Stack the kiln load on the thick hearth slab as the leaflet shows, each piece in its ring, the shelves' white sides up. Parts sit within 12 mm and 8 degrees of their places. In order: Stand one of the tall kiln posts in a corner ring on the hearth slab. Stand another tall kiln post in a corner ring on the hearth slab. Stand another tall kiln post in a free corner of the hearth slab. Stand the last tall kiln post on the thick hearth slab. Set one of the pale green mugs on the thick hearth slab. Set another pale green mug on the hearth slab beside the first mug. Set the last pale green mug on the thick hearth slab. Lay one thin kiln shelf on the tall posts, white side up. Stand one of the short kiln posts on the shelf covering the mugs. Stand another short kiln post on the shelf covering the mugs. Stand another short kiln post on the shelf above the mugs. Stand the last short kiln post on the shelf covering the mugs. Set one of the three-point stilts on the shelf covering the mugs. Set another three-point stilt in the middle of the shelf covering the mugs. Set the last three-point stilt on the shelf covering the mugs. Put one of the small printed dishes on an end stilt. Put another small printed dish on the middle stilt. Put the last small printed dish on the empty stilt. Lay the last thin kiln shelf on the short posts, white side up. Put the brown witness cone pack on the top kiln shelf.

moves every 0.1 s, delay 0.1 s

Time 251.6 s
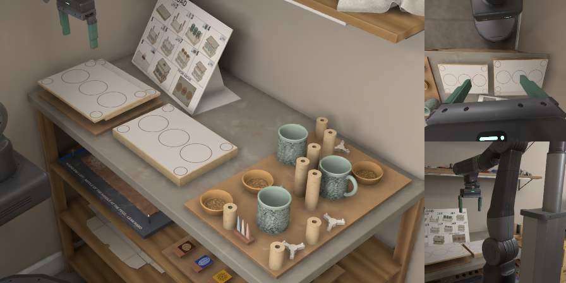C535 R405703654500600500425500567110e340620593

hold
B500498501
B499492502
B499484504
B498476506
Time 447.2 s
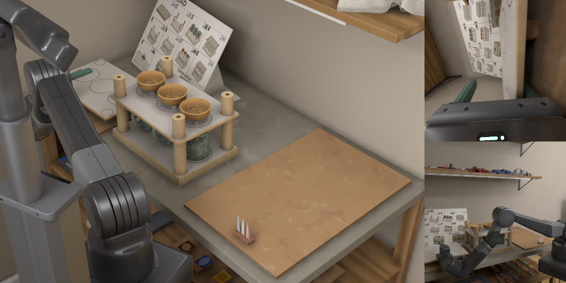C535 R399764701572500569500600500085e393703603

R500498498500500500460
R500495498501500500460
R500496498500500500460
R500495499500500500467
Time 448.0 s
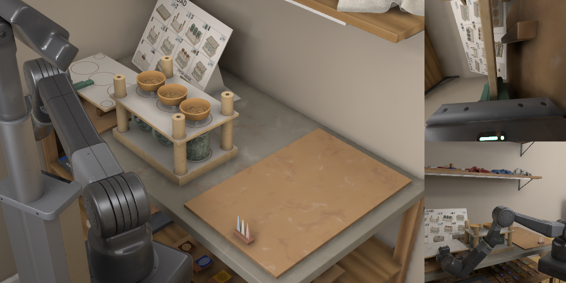C535 R399765701572503569498600498010e393702603

R500461499
R501452498504500497500
R501448498
R501450499
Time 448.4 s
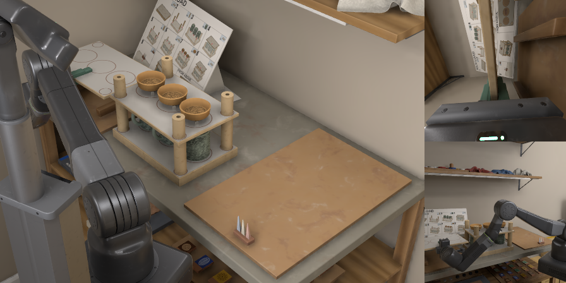C535 R399751701572503570498600498010e395692600

R501448499
R503449496
R508452489
R515456483
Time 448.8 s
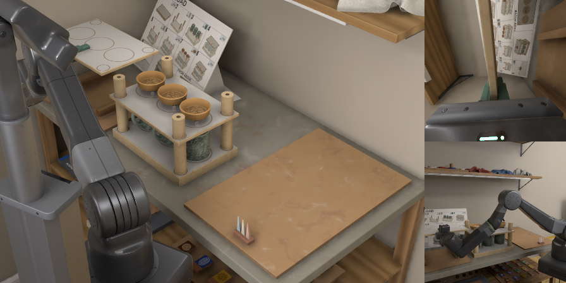C535 R399731701572502570498600499010e397679596

R523466475
R528478468
R531489465
R532494464502501497500
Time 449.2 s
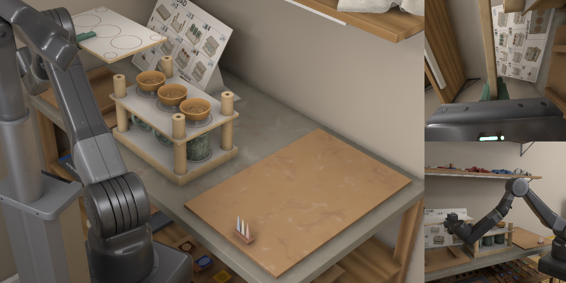C535 R408718691571502570498600499010e404662587

R533497464502502497500
R533497463502502498500
R533497463
R533497464
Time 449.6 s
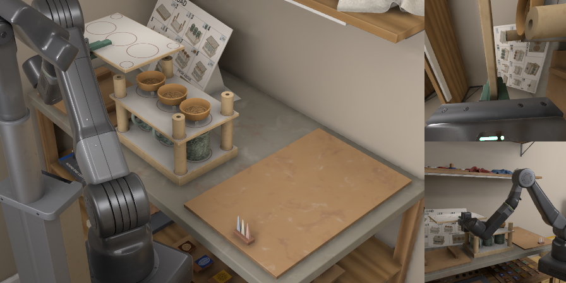C535 R422717676572502569498600499010e412651580

R533498464502502497500
R533498464
R533498463
R533497463502501498500
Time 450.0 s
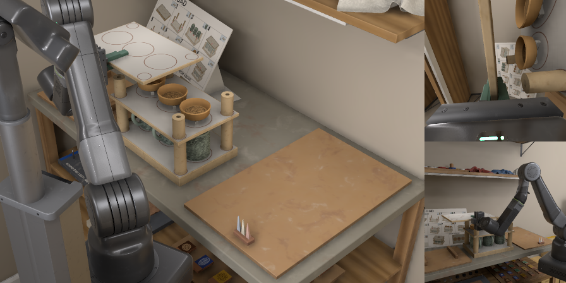C535 R436718660573502568499600499010e419643574

R534498463502502498500
R533498464
R531501465
R529504468
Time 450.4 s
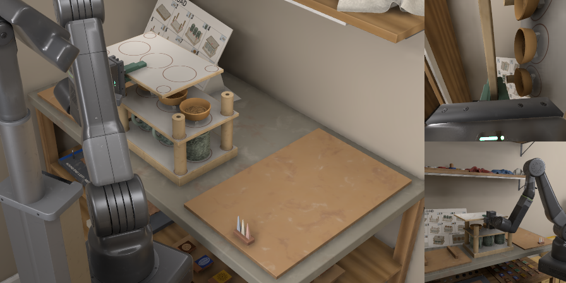C535 R450718645573502568498600499010e427637567

R522508476
R513509486
R505505494
hold
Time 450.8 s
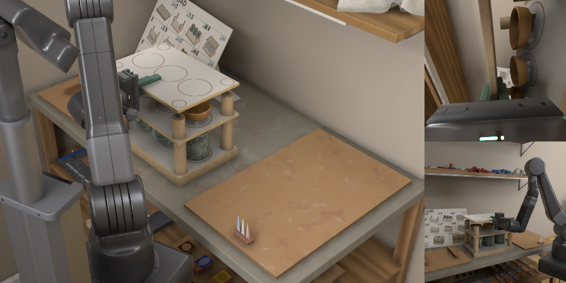C535 R460723635574502567498600499010e431636568

hold
hold
R500496498503501497500
hold
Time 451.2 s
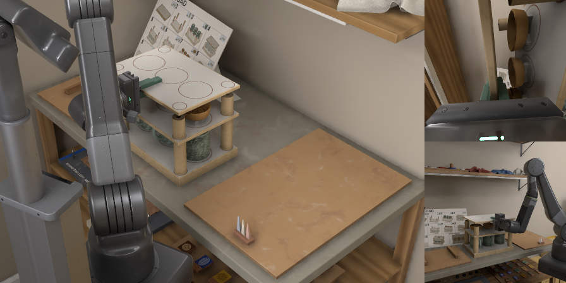C535 R460723635574502567498600499010e431637568

R500500499503500496500
R501506499504501496500
R501509499503502496500
R500508500
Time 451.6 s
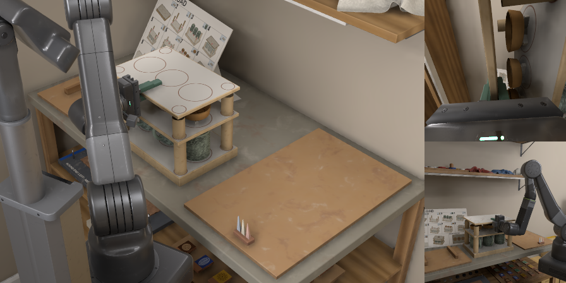C535 R460726635575499566501600501010e430640572

R500505498501500499513
R501501498
R501498498
hold
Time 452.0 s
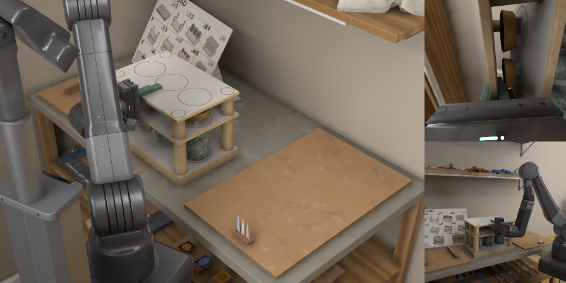C535 R460729635576500566500600500011e429642575

hold
hold
R501500499500500500500
hold
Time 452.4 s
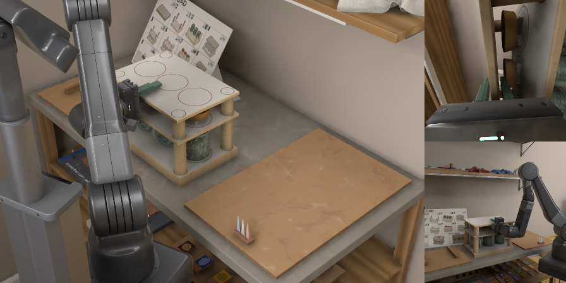C535 R460729635576498565502600501023e428643576

hold
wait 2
R491499490
R481499481
R470499472
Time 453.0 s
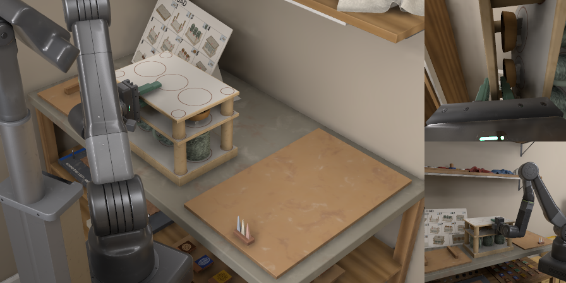C535 R459729633576498565501600501023e427642575

R466500467499500501527
R472501465496500505500
R484504466492500510500
R498506467489501514500
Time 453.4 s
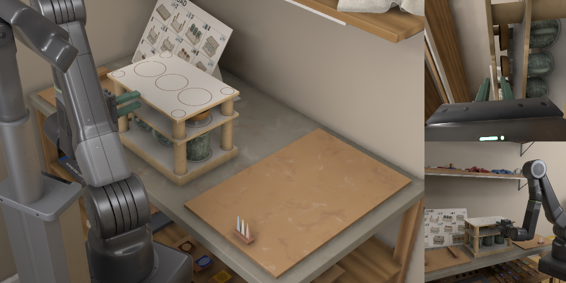C535 R445729620575502566499600499023e414640566

R509507468488501515500
R515508471488500515500
R517509473488500515500
R519508475487500515500
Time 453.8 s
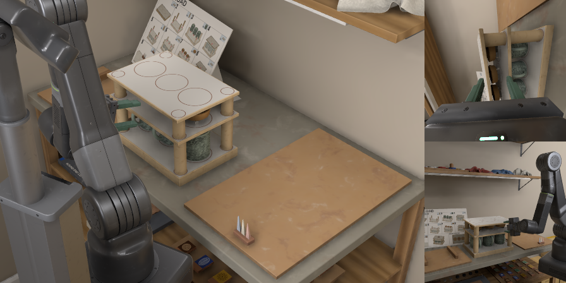C535 R447732607572529563478596482050e421629548

R520507476487501515500
R521507476488501515500
R520508477488501515500
R520507477487500515500
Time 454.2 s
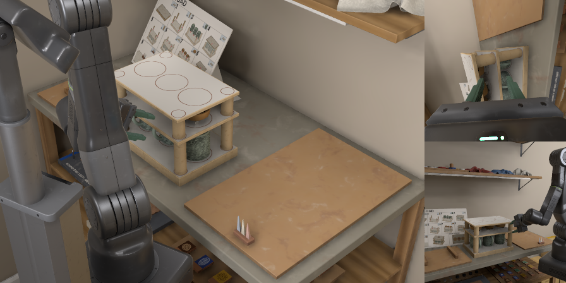C535 R456736596563555555457583465050e436622530

R520507478487500515500
R521506478488501515500
R520506479488501515500
R520506479487500514500
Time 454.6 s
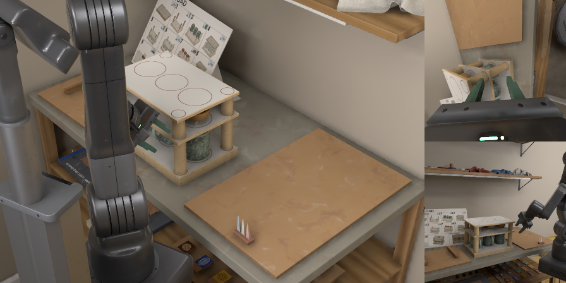C535 R465739586548577542440563451050e446620511

R521506479487500514500
R521506478487501514500
R521505478487501514500
R522505477486500514500
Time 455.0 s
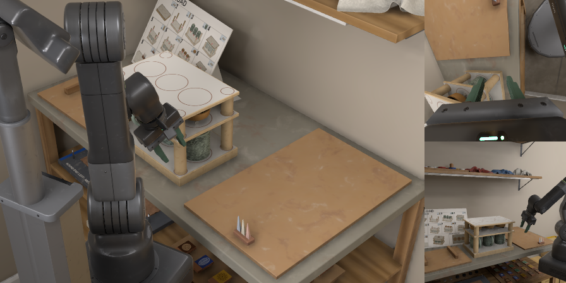C535 R474742577529592526428539442050e447621501

R523506477486500514500
R524506476486500514500
R526506474487500513500
R533508471491500509500
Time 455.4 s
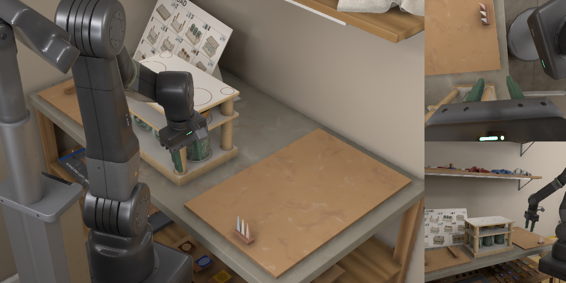C535 R484744567508599508423511437050e444620508

R540510468
R543512466
R543515465
R542519467
